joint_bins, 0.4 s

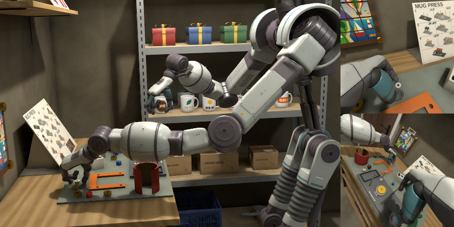R joints 33 42 -21 128 44 -86 18, 568 -191 219, 0 0 -100, 90 44 0, 30, tips 24 23 135, 24 93 137, 8 54 93. L joints 56 14 -29 55 43 -49 19, 919 101 29, 1 -43 -90, -100 -1 -1, 18, tips 22 -32 153, 23 -85 155, 8 -54 93. Torso joints 546. Base. Camera 656 1652 623, -7 -97 -22, -100 8 -3

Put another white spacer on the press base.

128 128 128 128 128 128 128 64 128 128 128 128 128 128 128 128 128 128 128 128 127 128 128 128 0 128 124 128 128 134 128 128 128 128 128 128 128 128
